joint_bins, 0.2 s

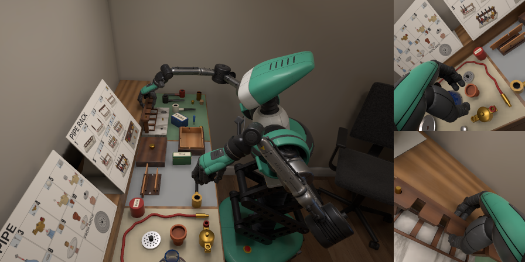R joints 114 61 -88 88 76 -67 30, 661 -321 119, 0 0 -100, 100 0 0, 34, tips 15 22 124, 24 71 125, 6 72 125, -10 43 56, -22 42 50. L joints 110 101 -46 128 102 -95 30, 373 361 263, 0 0 -100, -100 -1 0, 31, tips 15 -24 124, 23 -70 125, 6 -70 125, -10 -41 66, -21 -39 59. Torso joints 131. Base. Camera 452 928 867, -4 -81 -59, -100 2 5

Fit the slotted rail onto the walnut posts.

128 128 128 128 128 128 128 52 126 121 130 128 131 128 128 131 129 128 128 128 128 128 128 128 128 128 128 128 128 128 82 128 128 128 128 128 128 128 128 128 128 128 128 128 128 128 128 128 128 128
